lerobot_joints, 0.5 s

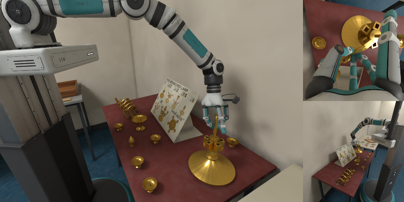R joints -14 81 55 -27 50 -133, 721 75 167, 4 -35 -94, -96 24 -13, 6, tips 0 -12 146, 99 -32 140, 6 9 145, -7 9 146, -90 -29 145. Torso joints 898. Base. Camera 540 -506 544, -15 91 -40, 99 14 -7
{"j1.pos": -13.9, "j2.pos": 80.5, "j3.pos": 54.7, "j4.pos": -26.6, "j5.pos": 50.3, "j6.pos": -132.6, "grip.pos": 4, "thumb_x.pos": 0.0, "thumb_y.pos": -12.1, "thumb_z.pos": 145.8, "index_x.pos": 99.4, "index_y.pos": -32.0, "index_z.pos": 140.4, "middle_x.pos": 6.3, "middle_y.pos": 8.6, "middle_z.pos": 145.5, "ring_x.pos": -6.6, "ring_y.pos": 8.6, "ring_z.pos": 145.8, "little_x.pos": -89.6, "little_y.pos": -29.1, "little_z.pos": 145.3, "t1.pos": 897.7, "forward.pos": 0.0, "left.pos": 0.0, "turn_left.pos": 0.0}

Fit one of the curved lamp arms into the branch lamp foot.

{"j1.pos": -13.9, "j2.pos": 81.0, "j3.pos": 54.3, "j4.pos": -26.6, "j5.pos": 50.2, "j6.pos": -132.5, "grip.pos": 5, "thumb_x.pos": 0.0, "thumb_y.pos": 13.6, "thumb_z.pos": 127.3, "index_x.pos": 99.4, "index_y.pos": -31.9, "index_z.pos": 140.6, "middle_x.pos": -0.7, "middle_y.pos": -12.2, "middle_z.pos": 130.7, "ring_x.pos": 1.6, "ring_y.pos": -12.3, "ring_z.pos": 130.8, "little_x.pos": -89.6, "little_y.pos": -29.0, "little_z.pos": 145.4, "t1.pos": 897.7, "forward.pos": 0.0, "left.pos": 0.0, "turn_left.pos": 0.0}
